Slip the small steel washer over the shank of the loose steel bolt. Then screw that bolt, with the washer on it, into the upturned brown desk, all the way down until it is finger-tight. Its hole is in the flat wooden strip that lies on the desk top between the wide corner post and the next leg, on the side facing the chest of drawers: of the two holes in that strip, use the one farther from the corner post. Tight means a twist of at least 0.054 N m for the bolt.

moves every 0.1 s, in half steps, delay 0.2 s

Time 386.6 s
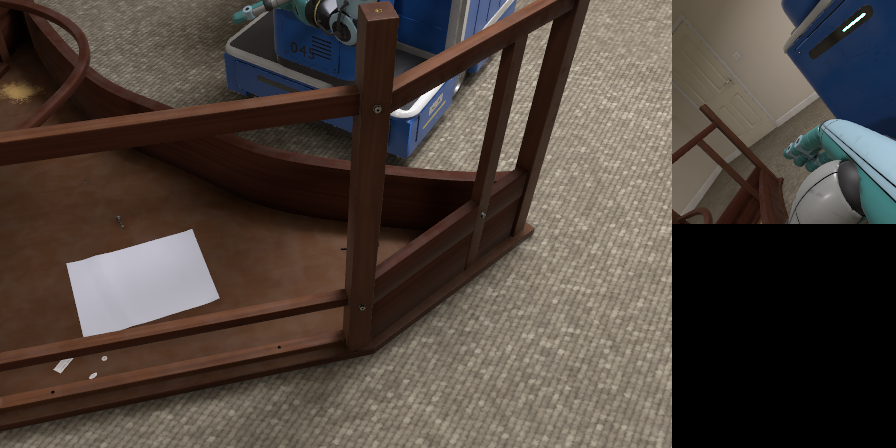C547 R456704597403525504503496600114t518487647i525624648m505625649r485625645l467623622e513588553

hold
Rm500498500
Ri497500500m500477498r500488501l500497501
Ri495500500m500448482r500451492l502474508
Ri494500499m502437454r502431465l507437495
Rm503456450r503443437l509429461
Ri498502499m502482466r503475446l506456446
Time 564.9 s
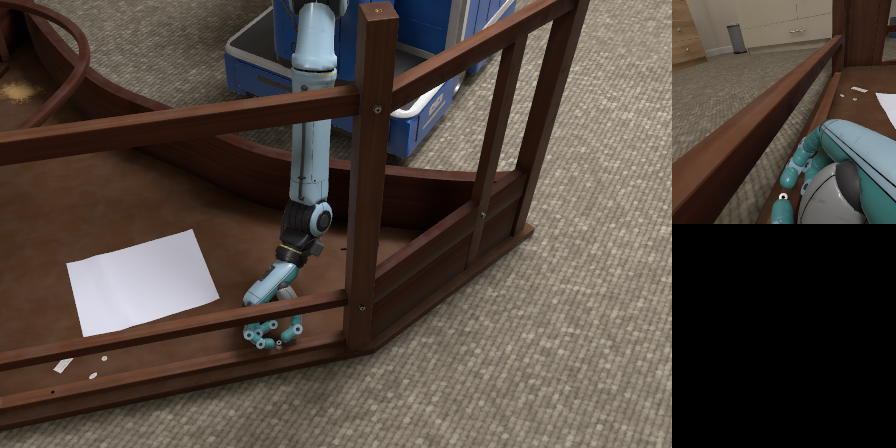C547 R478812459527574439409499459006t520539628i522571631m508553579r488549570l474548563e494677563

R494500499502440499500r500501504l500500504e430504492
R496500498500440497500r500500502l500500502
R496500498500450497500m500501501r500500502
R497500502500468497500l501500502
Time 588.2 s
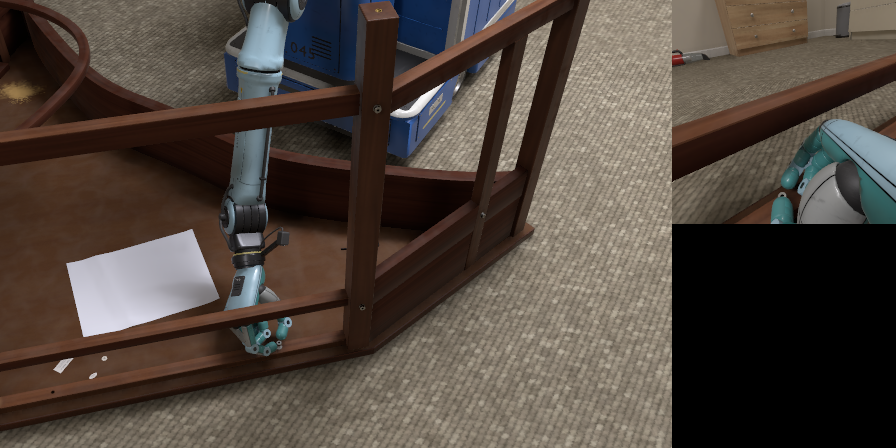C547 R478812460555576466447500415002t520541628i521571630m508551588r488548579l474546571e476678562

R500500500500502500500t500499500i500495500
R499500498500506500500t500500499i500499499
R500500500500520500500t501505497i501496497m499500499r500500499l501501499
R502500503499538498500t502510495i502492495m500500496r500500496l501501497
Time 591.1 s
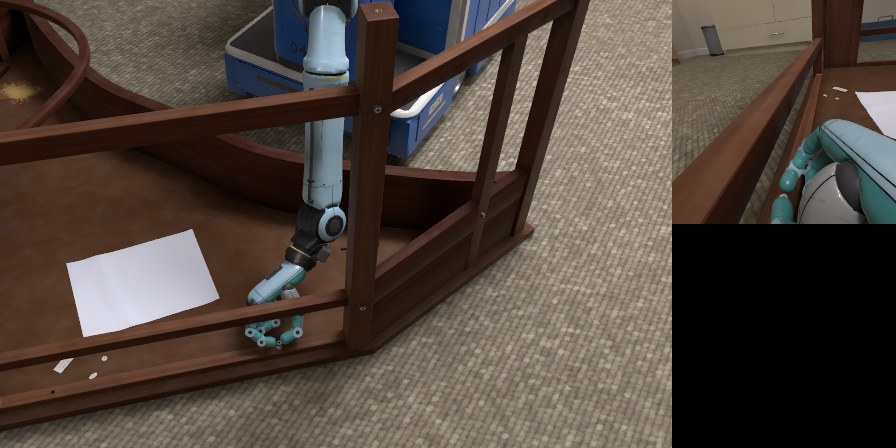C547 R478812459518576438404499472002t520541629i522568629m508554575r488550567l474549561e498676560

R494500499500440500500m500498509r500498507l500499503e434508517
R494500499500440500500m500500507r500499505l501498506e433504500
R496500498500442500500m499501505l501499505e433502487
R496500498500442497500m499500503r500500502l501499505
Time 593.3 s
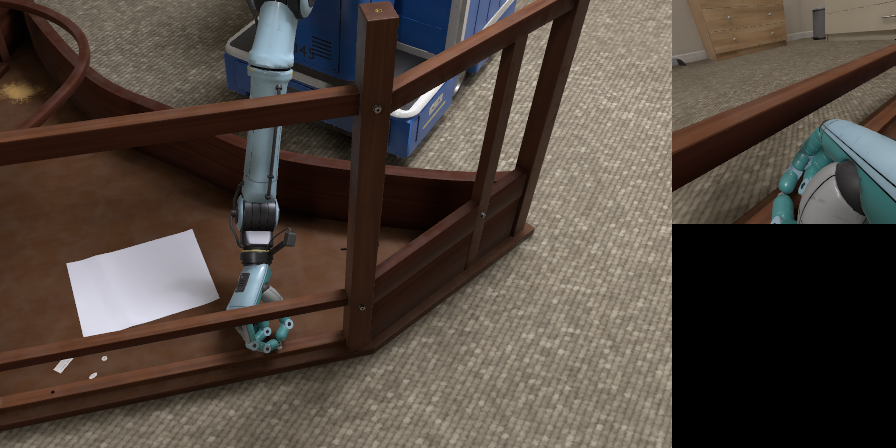C547 R478812460549576456433500425000t520543628i522565630m508552585r488547575l475546568e481678564

R506500501501562502500m500500496r500501497l500500497
R506500501501564502500t502513493m500500496r500501497l500500497
R506500501501568502500m500500496r500501497
R507500499501572502500r499501497l500501498
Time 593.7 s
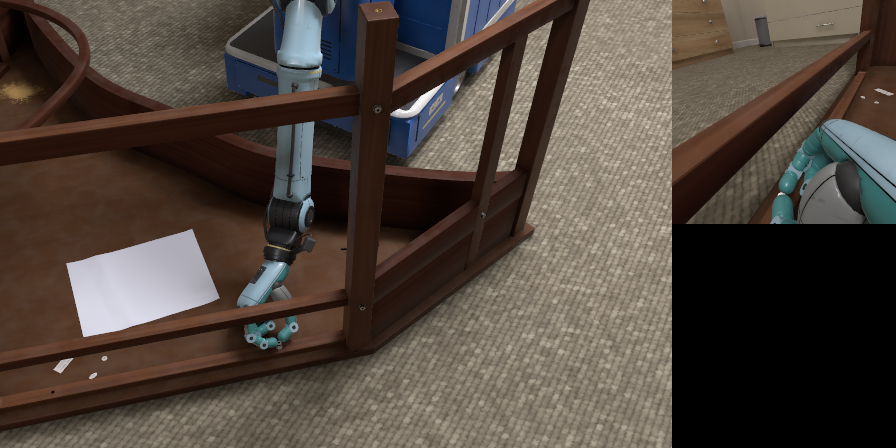C547 R478812460532576443412501452000t520543628i522565630m508552580r489548571l475548564e491676562

R507500499501572502500m500501498
R507500499501568502500
R507500499501552502500t502514493m500501499r500502499l500501499
hold
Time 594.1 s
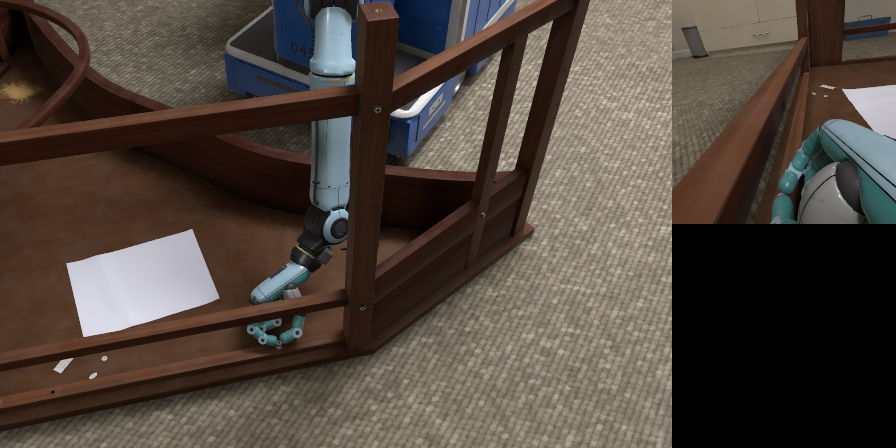C547 R478812460507576435400500490000t520543628i522565630m508552576r488549568l474548562e503676557

R502500499
R499500498500504500500
hold
hold
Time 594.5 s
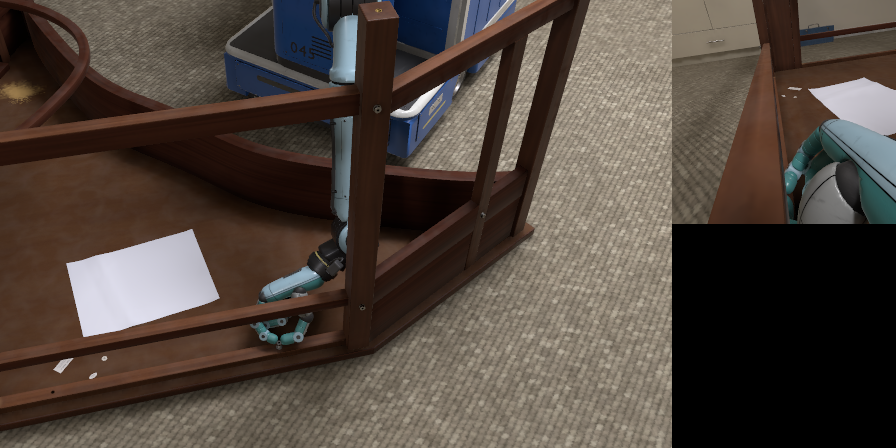C547 R478812460492576435401500513000t520543628i522565630m508553575r488550567l474549561e509680556

Rt501509496i501493496
R499500498500494500500t500502499i500498499
R496500498500474500500t500499500i500501500
R493500495500450500500e456476512
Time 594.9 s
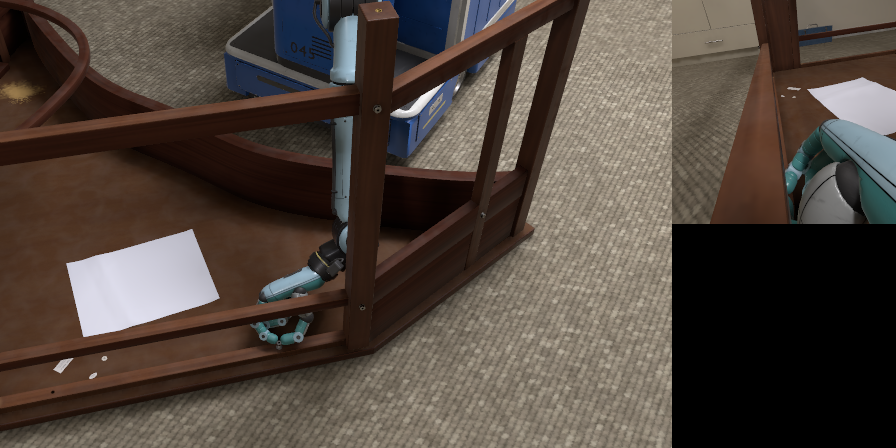C547 R478812460491576435401500513000t520543628i522565630m508553575r488551567l474549561e509680556

R492500496500432500500t500498500i500502500e437478527
R494500499500430500500
R494500502500434500500t500496500i499504500
R497500502499440498500
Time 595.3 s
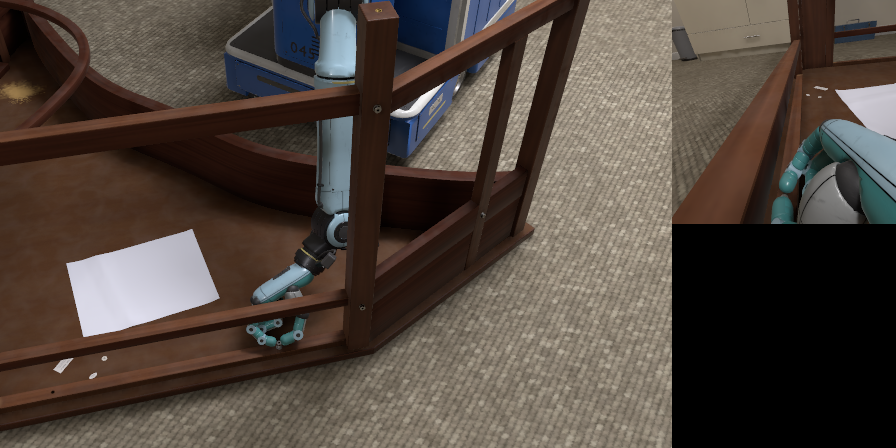C547 R478812459509576436401499486001t520541628i522566630m508553575r488551567l474549561e504677557

R496500501499442498500t500499500i499504500m500499505r500499502l500500503
R496500498499442498500t501502500i500502500m500498508r500498507l500499504
R494500499502442499500m500498509r500498507l501496505e437506514
R494500499502442499500t500502500m499500507r500499504l501498505e433496490
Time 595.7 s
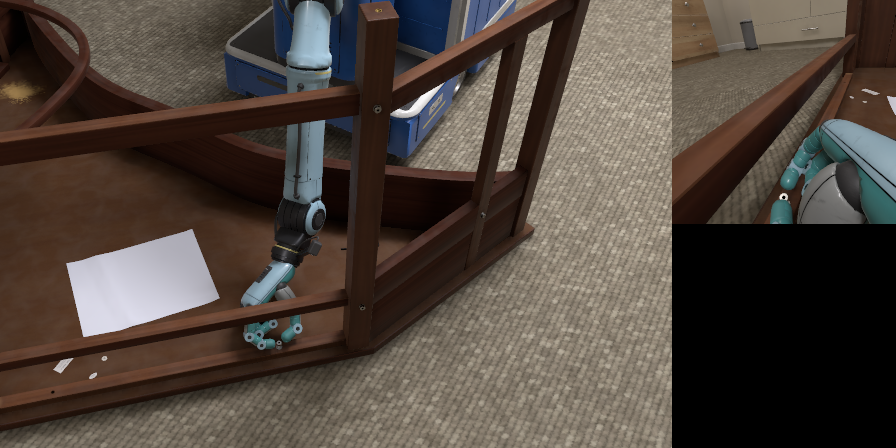C547 R478812459530576443412499452005t520538628i521571630m508552578r488550569l474549562e493677563

R494500499502442499500m499500503r500500502l500500504e430492474
R496500498500442497500m500500503r500500502l500501503e433502477
R497500500500450497500m500501502r500500502e442506482
R497500500500466497500m500501502r500500502l501500502
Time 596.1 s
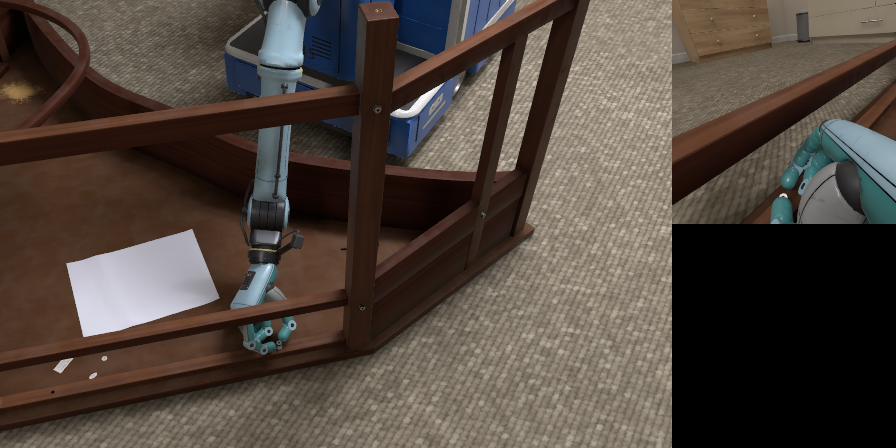C547 R478812459547577456432499426003t520541628i522571630m507551586r488548575l474547568e483678564

Rr500500502
Rr500500502l501499501
hold
hold
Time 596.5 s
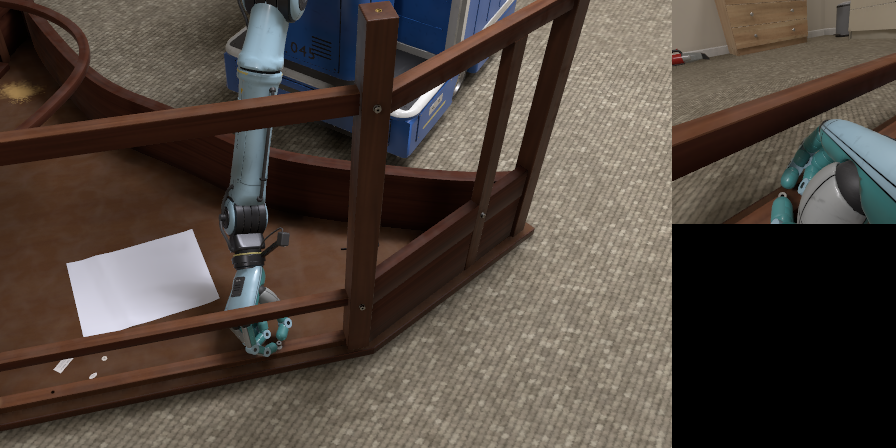C547 R478812460555576466447500415003t520541628i522571630m507552588r488548577l475547571e476679562

Rt500501500i500498500
Rt500504500i500495500
R501500502500502500500t500505500i500495500
Rt500504500i501494500
Rt500499499i501494499
R500498500498504501500t500500499i500499499
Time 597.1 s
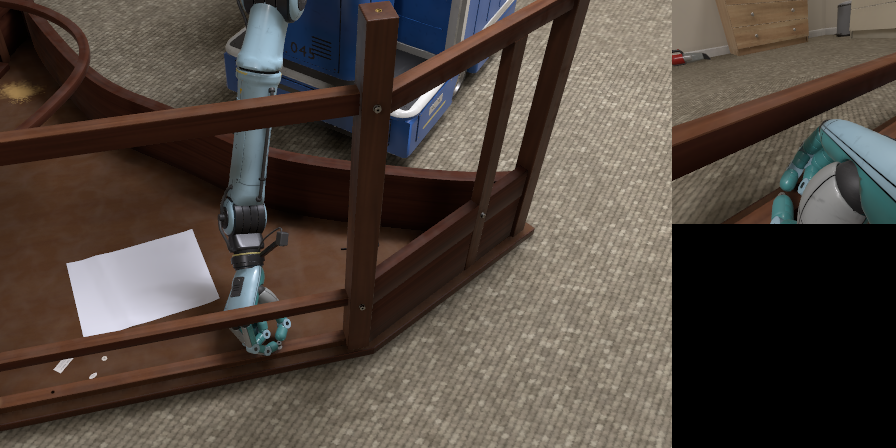C547 R478812460555576466447500415000t520543629i522568630m507552588r488548578l475546571e475679562

R501500502498520501500t501505497i501496497m500500499r500500499l500500499
R502500503500538500500t502510495i502492494m500500496r500500496l500500497
R502500503500552500500t502513494i502488493l501500497
R504498502500556500500m500500496r500500497l501501497
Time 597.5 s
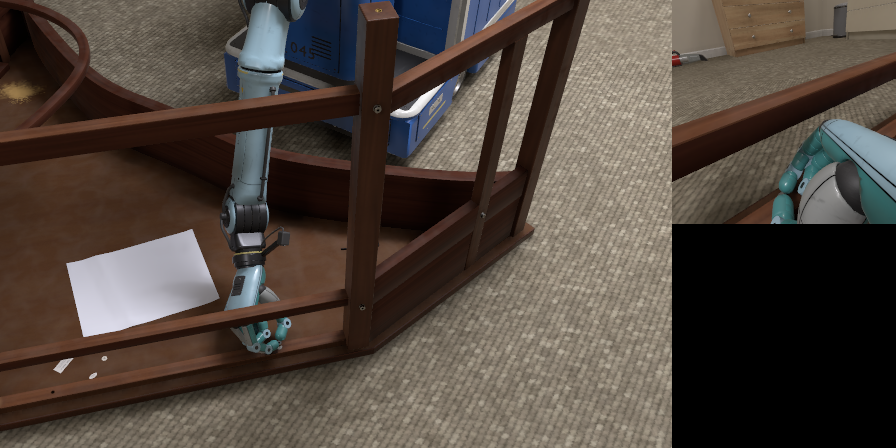C547 R478812460554576464444500417000t520543628i522566630m507552588r488548578l475546571e476678562

R505500503500558500500m500500496r500500497l501501497
R506500501501560502500t502513493m500500496r500500497l501501497e568488479
R506500501501564502500m500500496r500500497l500500497
R506500501501566502500m500500496r500501497l500500497
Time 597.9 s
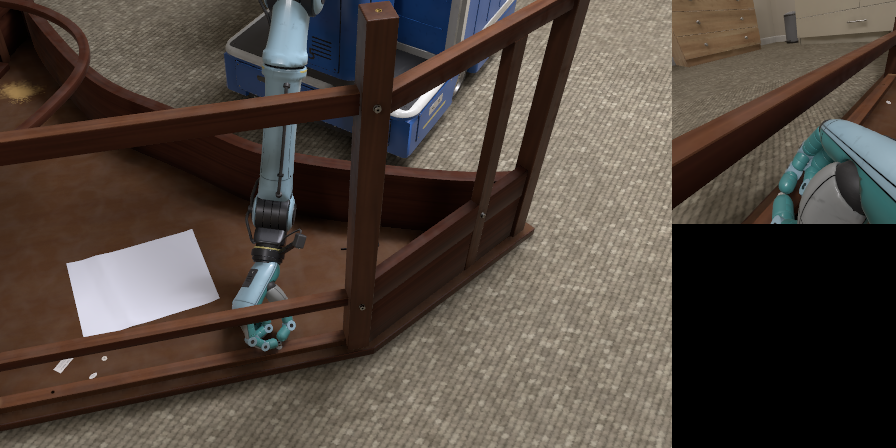C547 R478812460541576449422500438000t520543628i522565630m508552582r489548573l475547567e486677564

R506500501501570502500
R507500499501572502500m500501497r499501497l500501498
R507500499501572502500
R507500499501568502500
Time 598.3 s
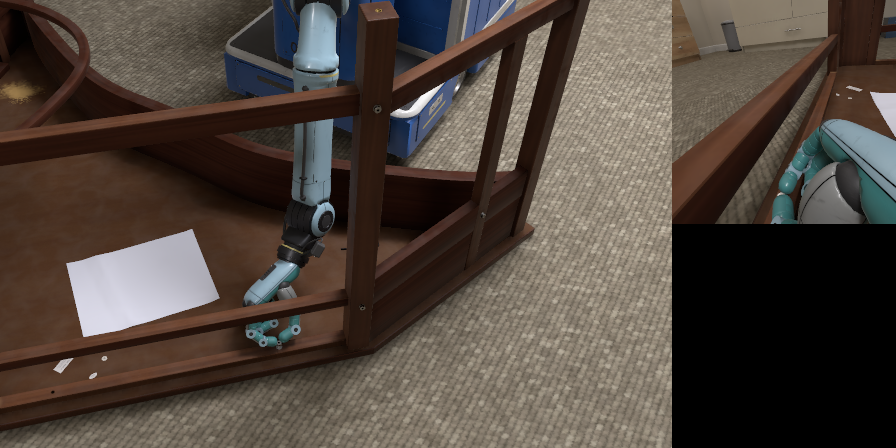C547 R478812460520576438405500470000t520543628i522565630m508552577r489549570l475547563e497675559

R504500499500550500500m500501499r500502499l500501499
hold
R502500499500512500500
hold
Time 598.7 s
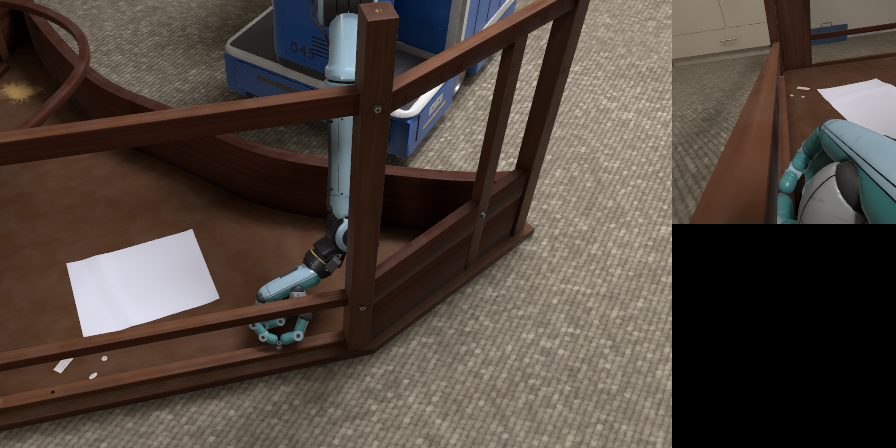C547 R478812460494576435400500508000t520543628i522565630m508553575r488550568l474549562e508679555

R499500498
hold
Rt501509496i501493496
Rt500501499i500499499
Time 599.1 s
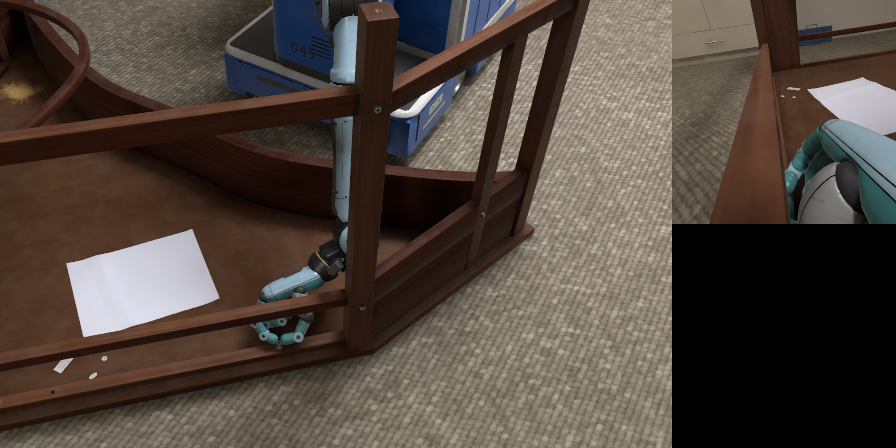C547 R478812460491576435401500513000t520543628i522565630m508554575r488551567l474549561e509680555

R498500497500490500500t500499500i500501500
R495500497500466500500
R492500496500442500500t500498500i500502500e449472513
R493500501500430500500e433474525
R494500502502430499500t500496500i499504500e429486536
R496500501502434499500e432494539
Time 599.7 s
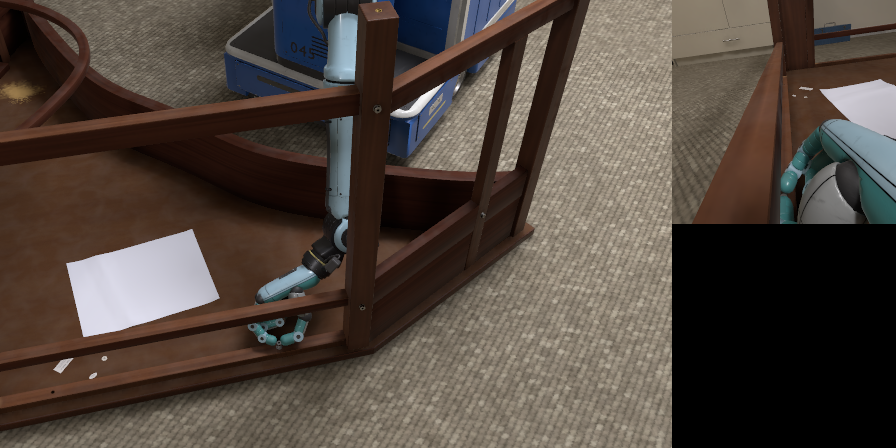C547 R478812460501576435400499498001t520541628i522566630m508554575r488551567l474549561e506678556

R497500500502438499500t500498500i499503500m500499503r500499502l500499502e434504540
R496500498499440498500t501501500i500502500m500498507e437512540
R496498498499440498500t501503500m500498509r500498507l501498506e437514533
R494500499499442498500m500499508r500499505l501499504e433508512
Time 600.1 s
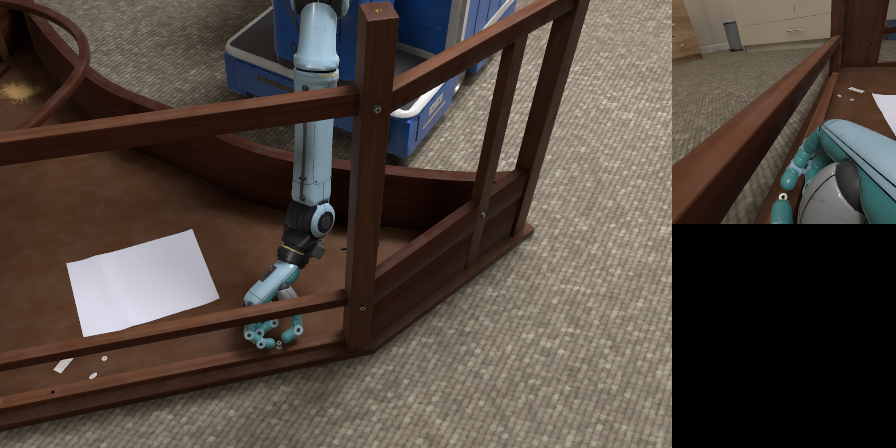C547 R478812460525577441408500461006t520538628i521570630m508554576r488550568l474549561e495676561

R494500499499442498500m500500506e433504497
R496500498499442498500m500500503r500500502l500500502
R496500498502442499500m500500502r500500502
R496498498502456499500r500500502l500500502
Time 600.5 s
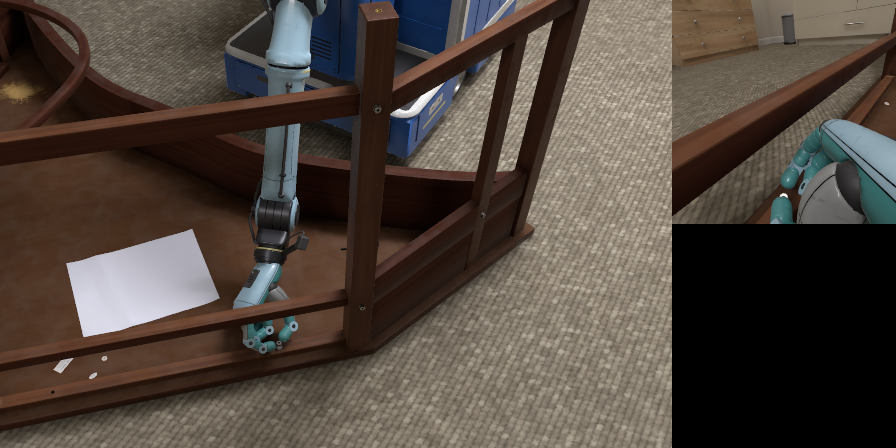C547 R478812459543576452426499433003t521541628i521572630m508551586r488549574l474547567e484678564

Rr500500502l500500502
R500500503r500500502
Rl501500502
Rr500499502
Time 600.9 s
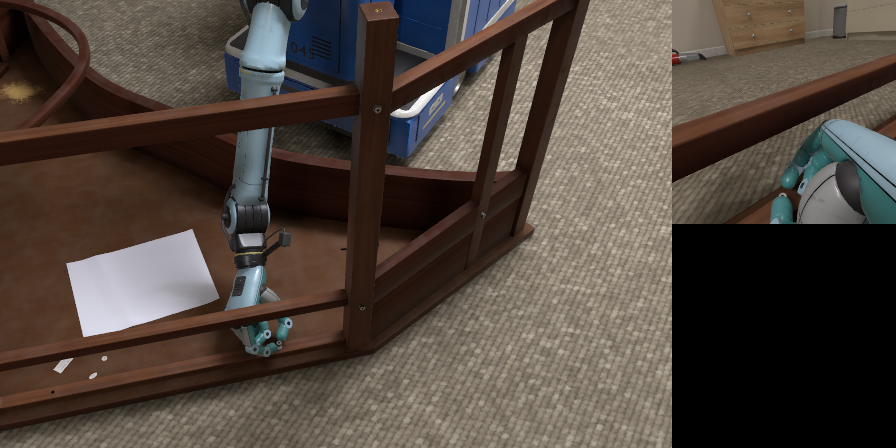C547 R478812460554577466447500415003t521541628i522572630m508551588r488549576l474547569e476679562

hold
Rt500502500i500497500
Rt500505500i501494500
hold
Rt499500500i501494500
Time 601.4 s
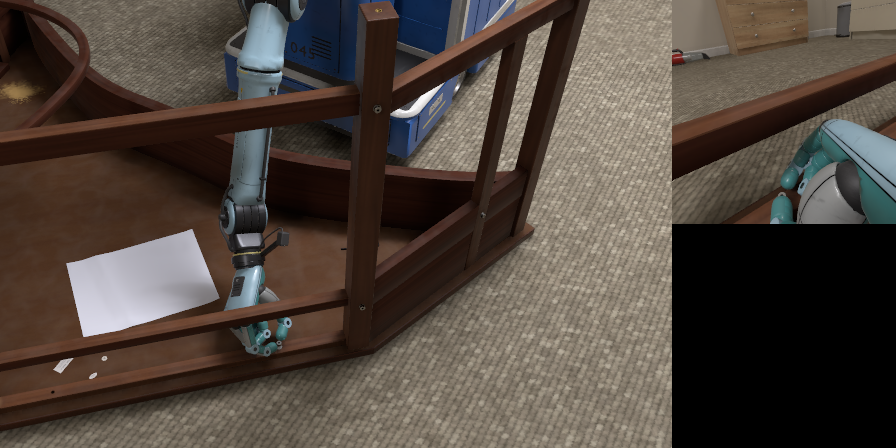C547 R478812460555576466447500415001t521542628i522570630m508551588r488548579l475547571e476679562

R500498500500502500500t500500499i500499499
Rt500504497i500496497m500500499r500500499l500500499
R501500502500510500500t501510495i501492495m500500496r500500496l500500497
R501500502500526500500t502512494i502489493l501500497
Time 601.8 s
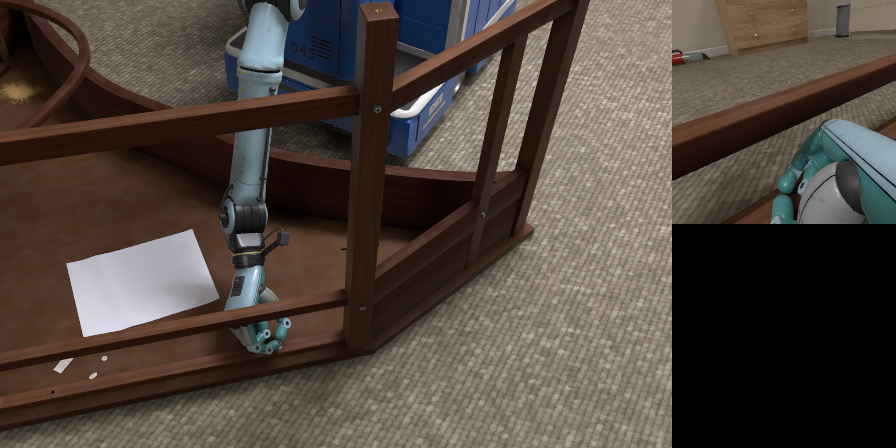C547 R478812460555576466447500415000t520543628i522566630m508551588r488548579l475547571e476679562

R502500503500542500500m500500496r500500496l501501497
R504500502500554500500t502513493i502488493m500500496r500500497l501501497
R505500503500556500500m500500496r500500497l500500497
R505500503500558500500m500500496r500500497l500500497e565490492
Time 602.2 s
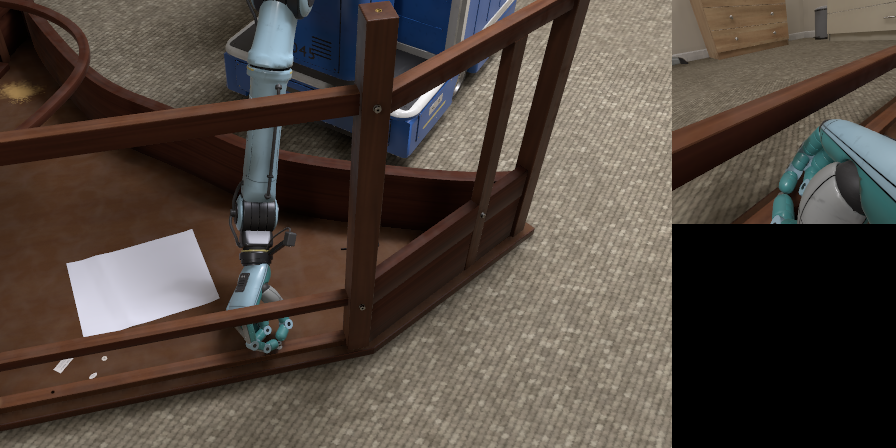C547 R478812460549576458434500424000t520544628i522566630m508552583r489548574l475548567e479678563

R506500501500560500500m500500496r500501497l500500497
R506500501501562502500m500500496r500501497l500501497
R506500501501566502500
R506500501501570502500m500501498r499501498l500501498
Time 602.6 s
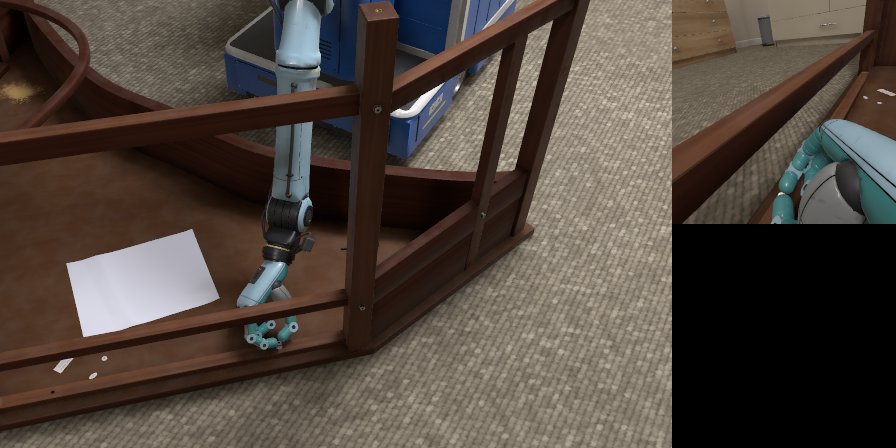C547 R478812460533576443413501451000t520543628i522565630m508552578r489548570l475548563e489676563

R507500499501572502500
R507500499501570502500
R507500499501564502500m500501499r500502499l500501499
R504500499501546502500
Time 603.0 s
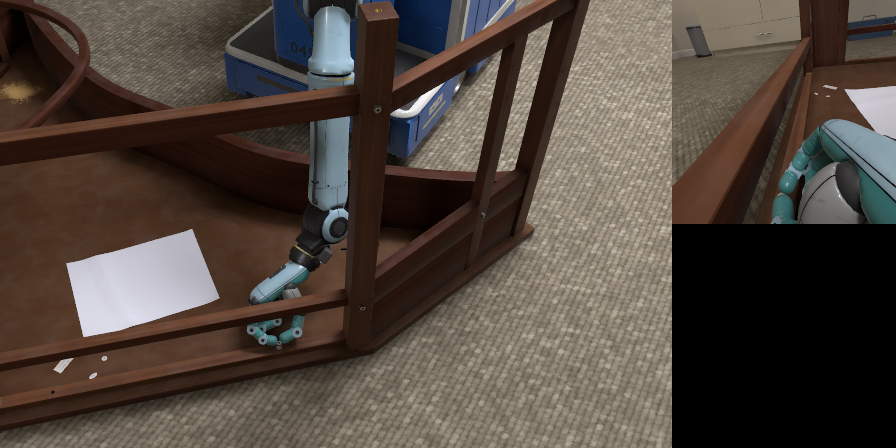C547 R478812460508576435401500488000t520543628i522565630m508553575r488549568l474549561e501676557

hold
hold
R499500498500502500500
hold
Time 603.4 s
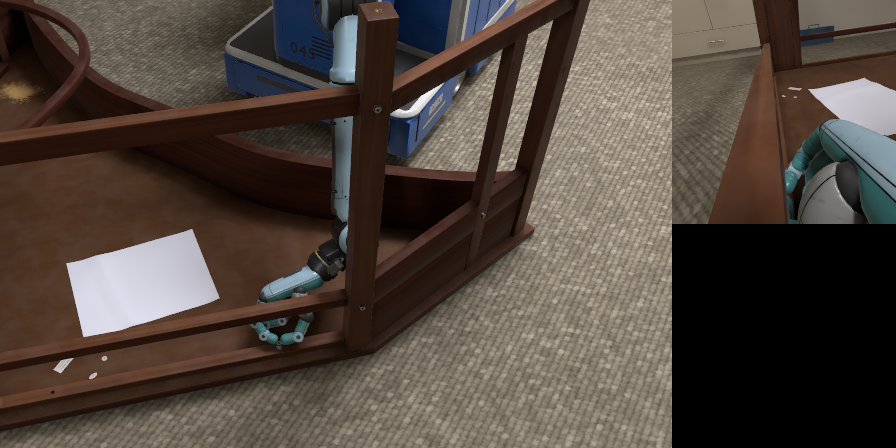C547 R478812460492576436401500513000t520543628i522565630m508553574r488551567l474550560e509680556

hold
Rt501507497i501494497
R499500498500496500500t500499500i500499500
R495500497500474500500i500501500
R493500495500450500500t500499500e456476512
R493500498500432500500t500499500i500502500e436476526
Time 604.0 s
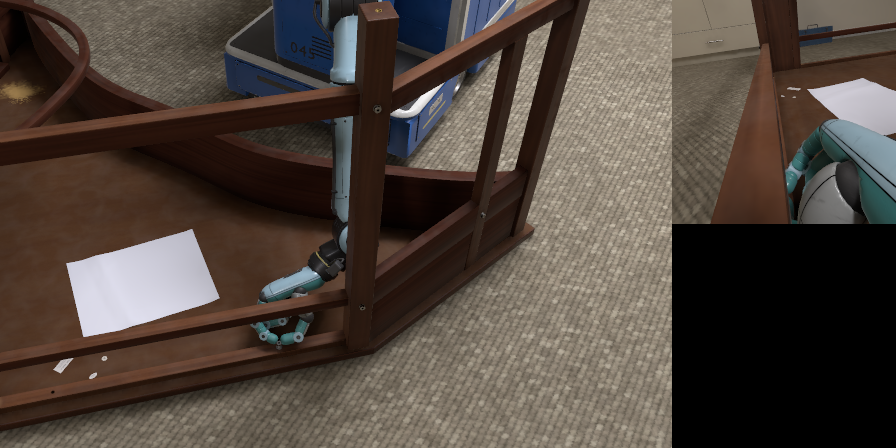C547 R478812460492576436401500513000t520543628i522565630m508553574r488551567l474550560e509680556

R494500499500430500500t500499500e432484537
R496500501500434500500t500496500i499504500
R496500501500438497500
R496500501500442497500t500499500i499504500m500499505r500499502l501498504
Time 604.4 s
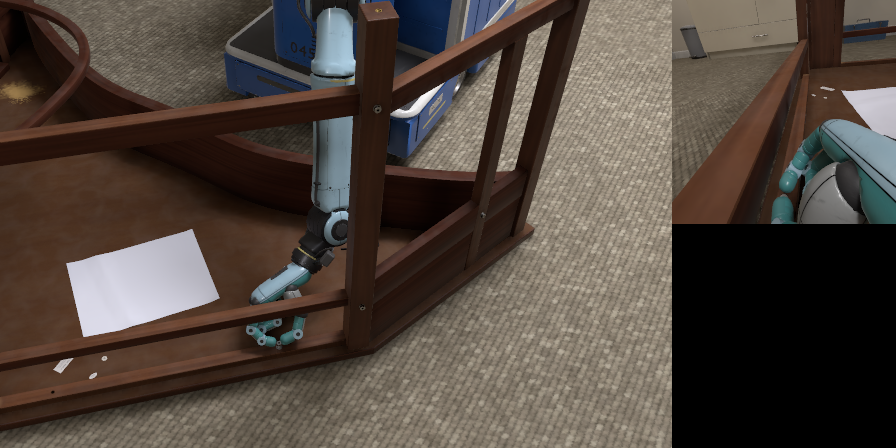C547 R478812459512576436402499481001t520541628i522567630m508553574r488551567l474550560e501677558

R494500499499442498500t501502500m500499507r500498507l500498504
R494500499500444500500m499500508r500499506l501498507e438508516
R493500498500442500500m499500507r500499503l500499504e433498490
R495498497500442497500m500499506r500500502l500500504e430492474
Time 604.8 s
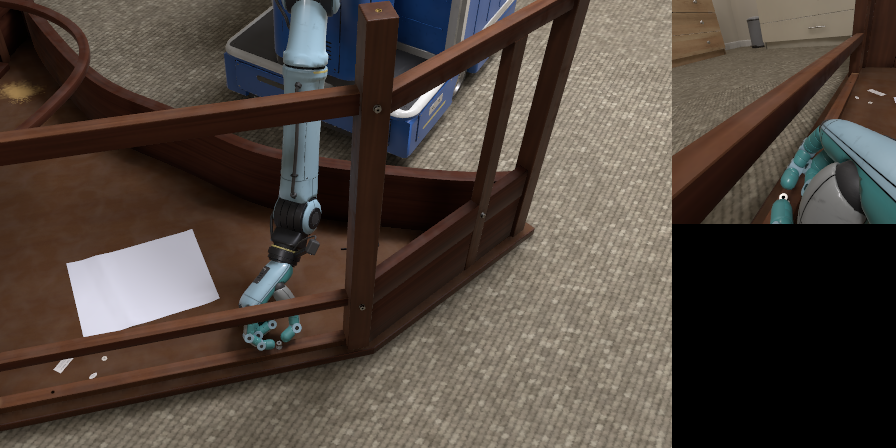C547 R478812459533576444414500449005t520539628i521571630m508552579r488549570l474548563e491678565

R498500497500442497500i500499499r500500502l500500502e432500475
R499500498500448497500m500500503r500500502l501500502e443506484
R498500501r500500502l501500502
R498500504502482499500r500500502
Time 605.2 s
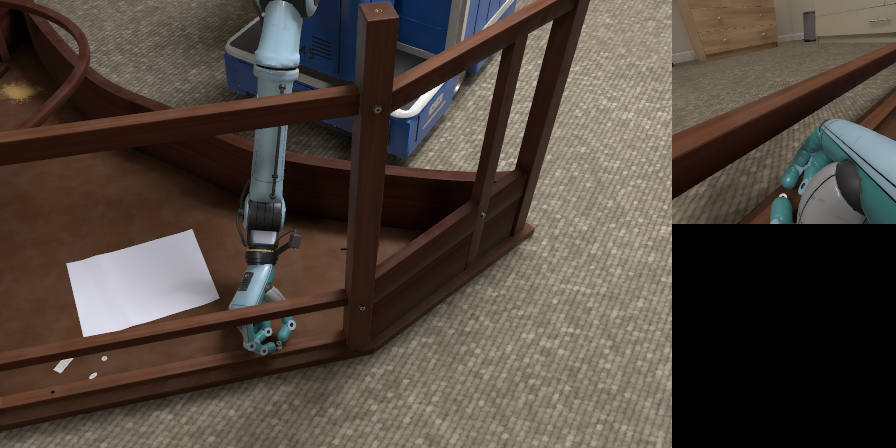C547 R478812459549577458435499424003t521540628i521572630m508551586r488549575l474547569e480678563

Rr500500502l500499501
Rr500499502
hold
Rt500501500i500499500
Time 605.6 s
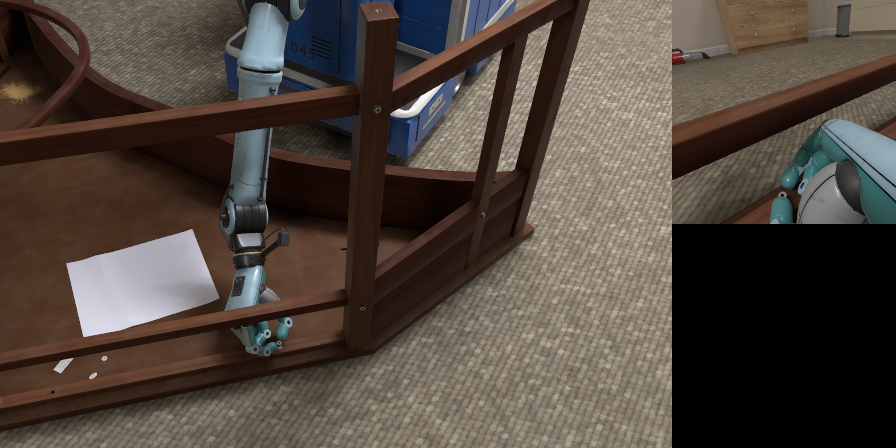C547 R478812460555577466448500415003t521540628i521571630m507552588r488549577l475547571e475678561

Rt500505499i501496500
R500500500500502500500i501495500
Rt500504500i501495500
Rt500498500i500495500
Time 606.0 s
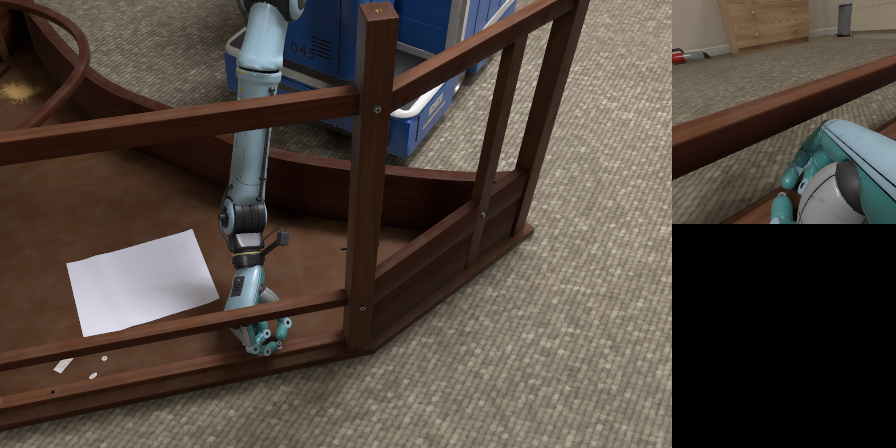C547 R478812460555576467448500415000t521543628i522569630m507552588r488548578l474546571e475678561

Rt500498500i500495500
R502500499500502500500t500503498i500497498
R501500502500518500500t501508496i502494495m500500497r500500497l501501497
R502500503500536500500t501513494i502490493m500500496
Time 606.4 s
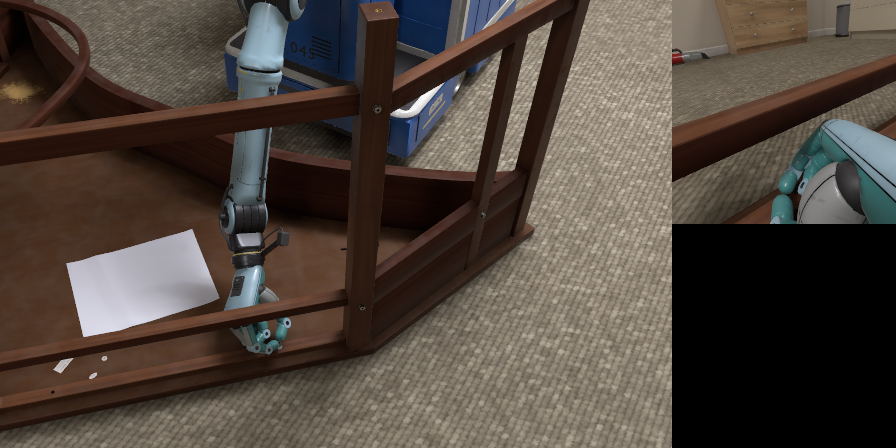C547 R478812460555576466447500415000t521542628i522565631m507552588r488548578l474546571e475678561

R502500503498550501500i502489493r500500496l501501497
R505500503498556501500i502488493m500500496r500500497l501501497
R505500503500558500500t502513494m500500496r500500497e564492497
R507500502500560500500m500500496r500500497l500500497e565488482
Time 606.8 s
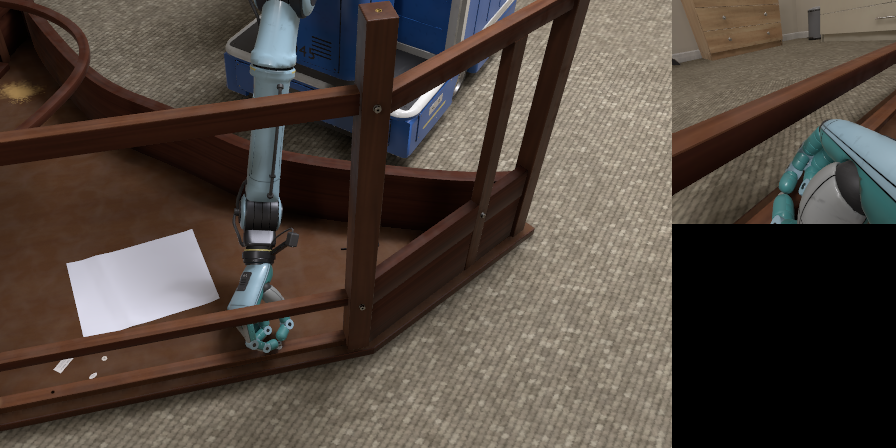C547 R478812460547576456431500427000t520543628i522565630m508552584r488548575l475547567e480677563

R506500501500562500500m500500496r500501497l500500497
R506500501501564502500m500500496r500501497
R506500501501568502500m500500497r499501497l500501497
R507500499501572502500m500501497r499501497
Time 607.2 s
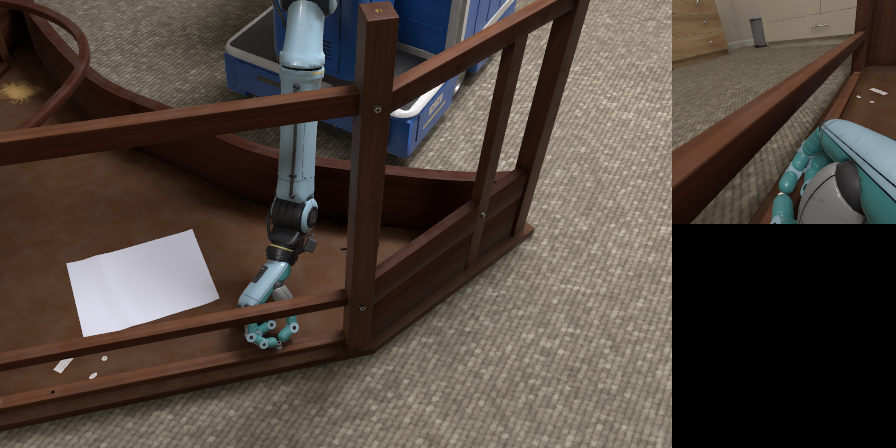C547 R478812460530576442411500455000t520543628i522565630m508552579r489548571l475548563e491675561

R507500499501574502500
R507500499501570502500m500501498r500502498l500501499
R507500499501554502500
R504502499501532502500
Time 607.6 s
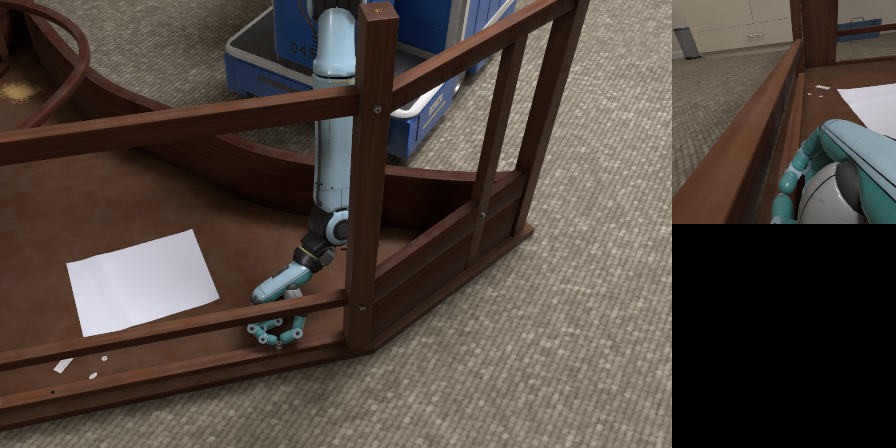C547 R478812460504576435400500494000t520543628i522565630m508553575r488549568l474549561e503676556

hold
R499500498500504500500
hold
hold
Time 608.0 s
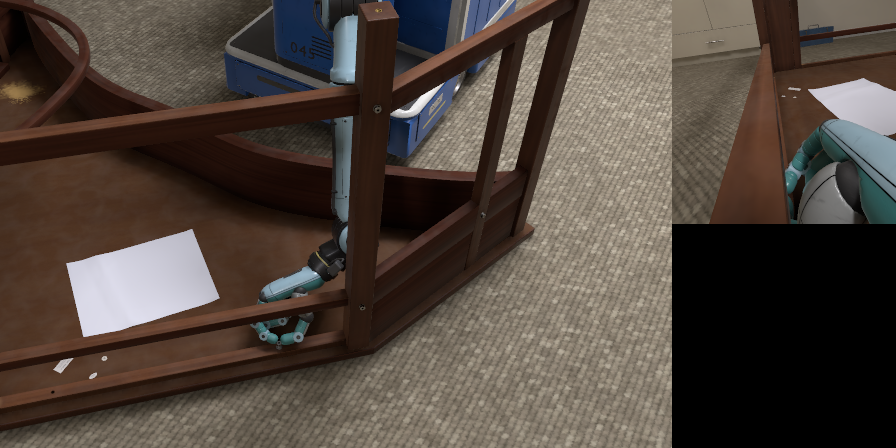C547 R478812460491576436401500513000t521543628i522565630m508553574r488551567l474550560e509680555

Rt501510495i501492495
R499500498500496500500t500503499i500498499
R495500497500474500500t500499500i500501500
R493500495500450500500e455476511
R492500496500432500500t500498500i500501500e436476523
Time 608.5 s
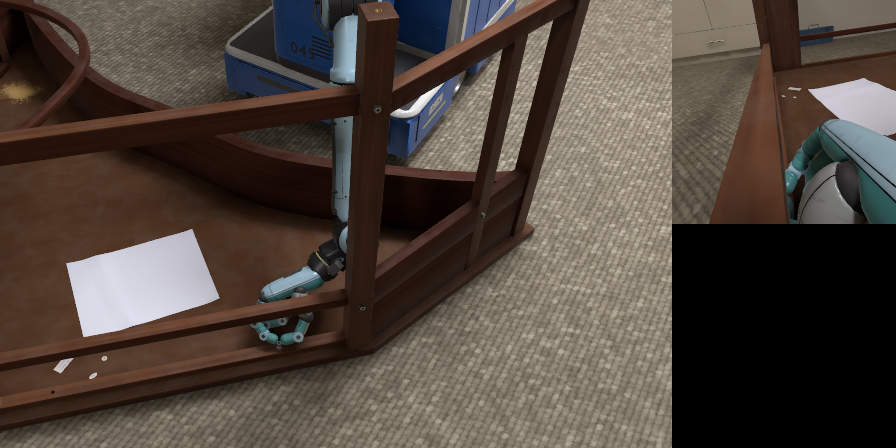C547 R478812460492576436401500512000t520543628i522565630m508553574r488551567l474550560e509680555

R494500499500430500500i500502500e429484533
R496500501502434499500t500497500i499504500e430492538
R497500500500438497500t500496500e434502540
R496500498500440497500t500498500i499504500m500499505r500500503l500498504e434510540
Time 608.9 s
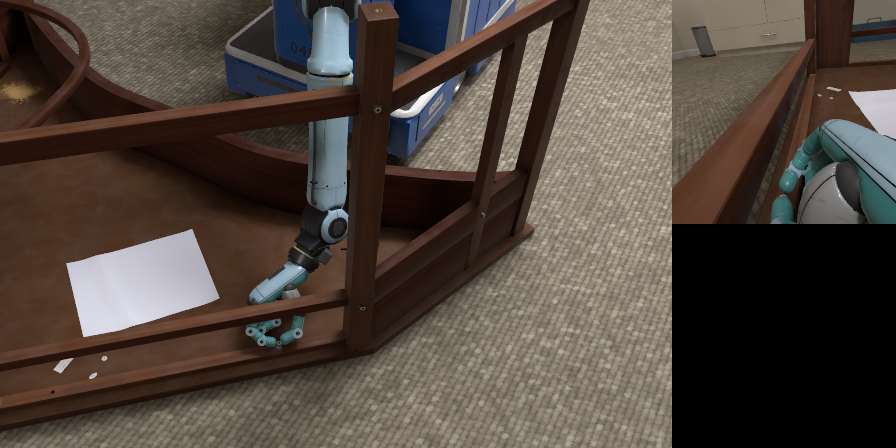C547 R478812460515576437403499476001t520541629i522567630m508553574r488551567l474550560e501676558

R494500499499440498500t501501500i500502500m500499507r500498504e435514537
R494500499500440500500m500500507r500498508l501498507e434510520
R494500499500442500500t500502500m500500507e434504501
R495498497499442498500m500500503r500500504
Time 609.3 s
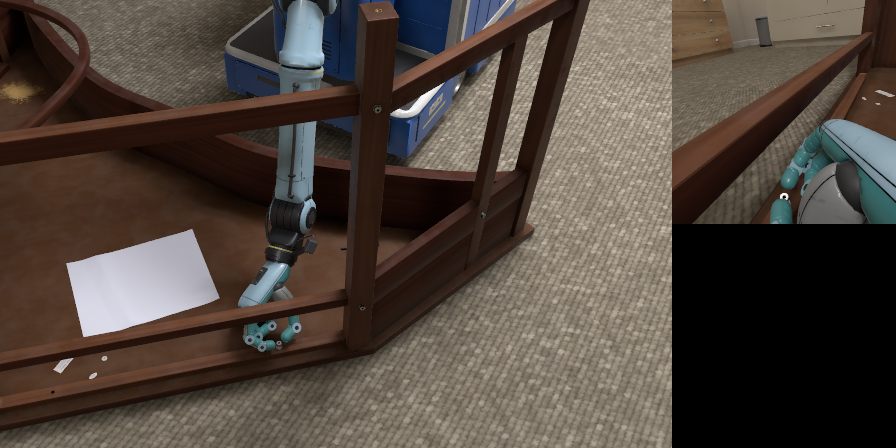C547 R478812459536576446417500444005t521539629i521571630m508552580r488549570l474548564e491677564

R496500498500442497500m500500503r500500502l500500502
R496500498500450497500m500500503r500500502l500500502
R498500501502468499500r500500502
Rm500500502l501500502
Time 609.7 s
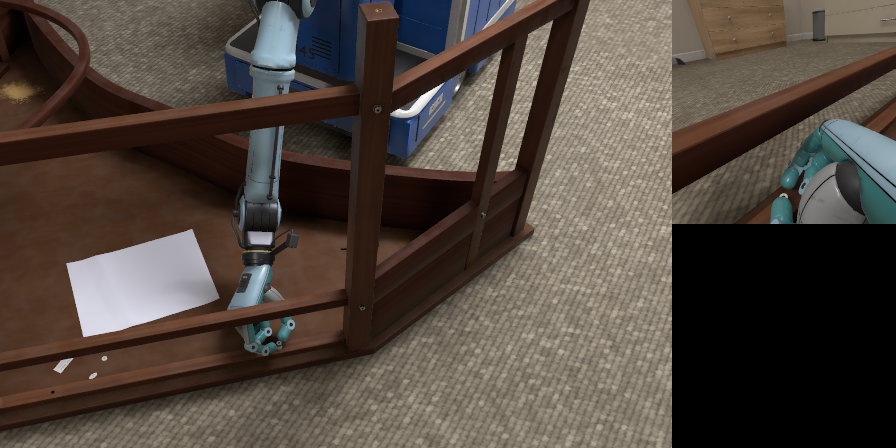C547 R479812459551576461440499420003t521540629i522571630m508552585r488549576l474547569e480678564

R498498501m500500502r500499502
hold
hold
Rt500502500i500498500
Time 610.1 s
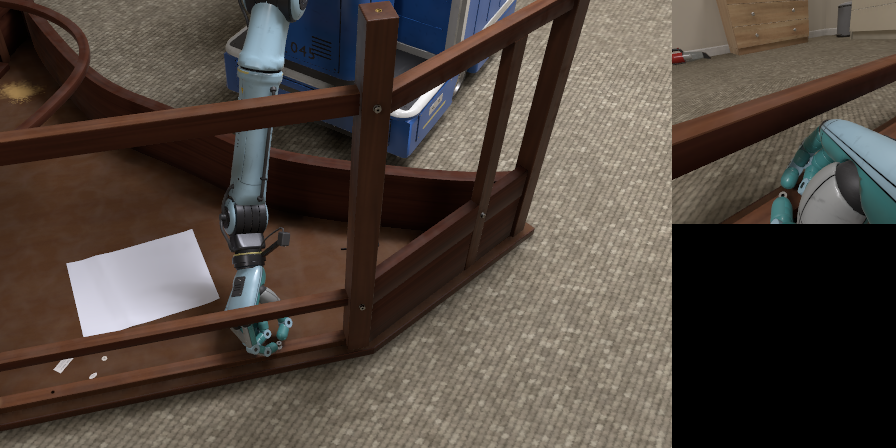C547 R478812460555577466448500415003t521540629i522571630m508552588r488548578l475547571e476679562

Rt500505500i500495500
R500498500500502500500i500494500
Rt500504499i501494499
Rt500499499i501494499
R500500497500504500500t501502498i501497498m499500499r500500499l500500499
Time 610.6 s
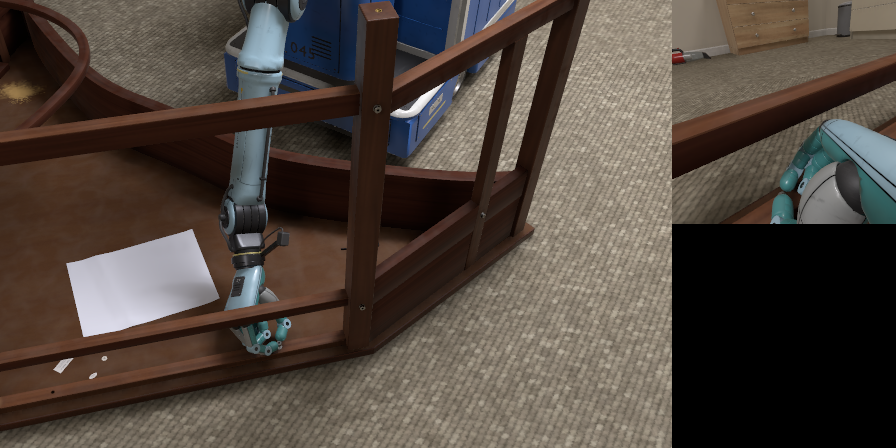C547 R478812460555576466447500415000t521544629i522567630m508552588r488548579l475547571e476679562

R502500499500520500500t501508496i501493496m500500497r500500497l500500497
R502500503500538500500t502513493i502490493m500500496r500500496
R504500505500552500500t502514493m500500496r500500496l501500497
R505500503500558500500i502489493m500500496r500500497l501501497
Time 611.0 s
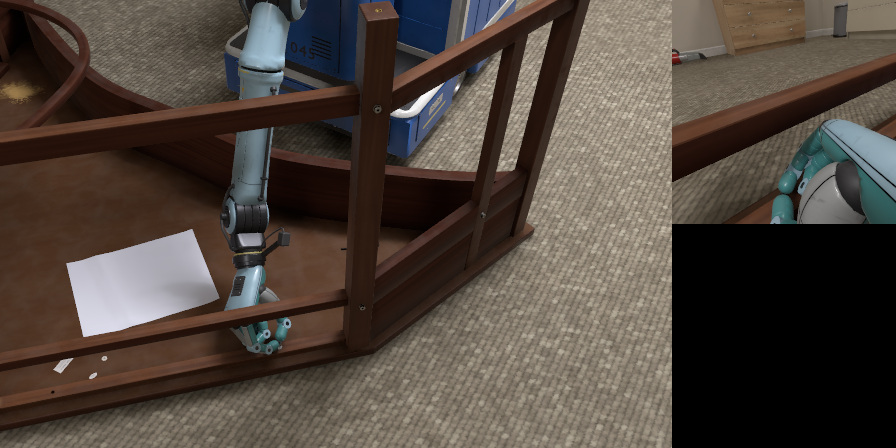C547 R478812460554576464444500417000t520543628i522565630m507552587r488548578l475547570e477679562

R505500503500558500500m500500496r500500497l501501497e565490494
R505500503500560500500m500500496r500500497l500501497
R504500502501562502500t503514493m500500496r500501497l500500497
R506500501501564502500m500500496r500501497l500500497
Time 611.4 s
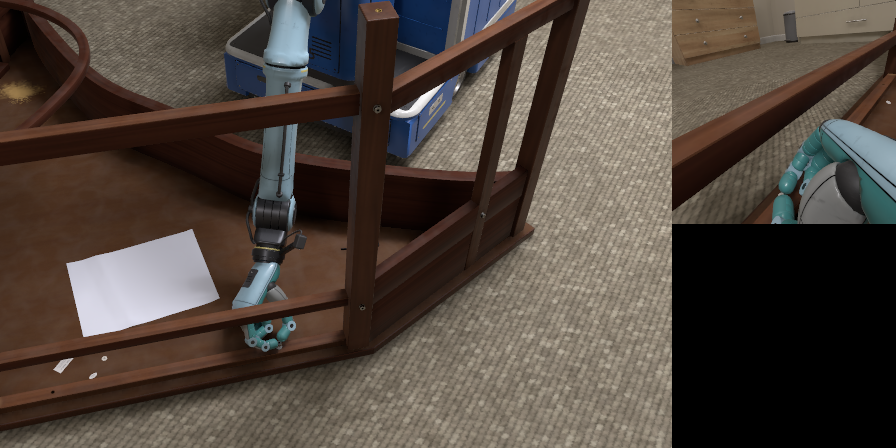C547 R478812460541576449422500438000t520543628i522565630m508552582r489548573l475548566e486677565

R506500501501568502500
R507500499501572502500m500501497r499501497l500501498
R507500499501572502500
R507500499501568502500
